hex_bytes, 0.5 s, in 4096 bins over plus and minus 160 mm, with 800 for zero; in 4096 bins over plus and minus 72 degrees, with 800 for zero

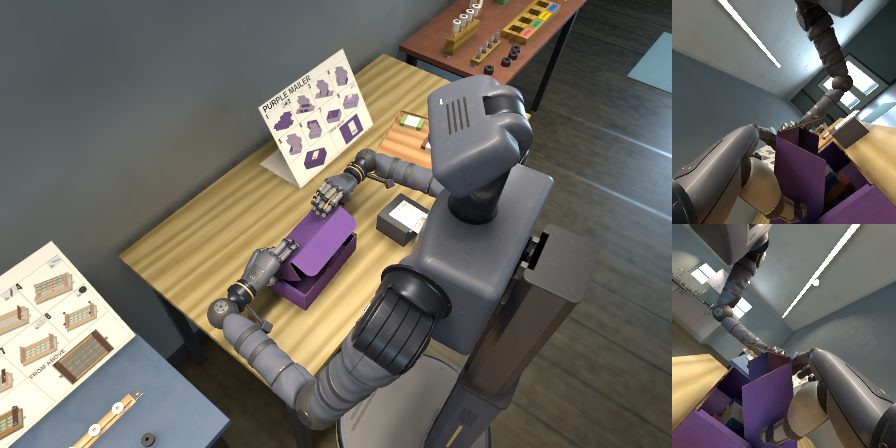R -26 1020 849, -51 60 -62, -27 -79 -54, 85, tips 15 -4 124, 21 96 125, 4 96 125, -13 97 121, -27 94 107. L -134 1023 696, 40 61 69, -41 79 -46, 85, tips 14 3 124, 23 -97 125, 6 -96 125, -10 -40 66, -21 -39 60. Base. Camera 1161, 0 78 63, 100 0 0

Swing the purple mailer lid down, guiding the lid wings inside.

8107ED8068057E97E520980A80780D8008008008008008008008008008008008006C471B6E356F7E96DF2137FD80380C8097FB7FE800800800800800800800800800800800800
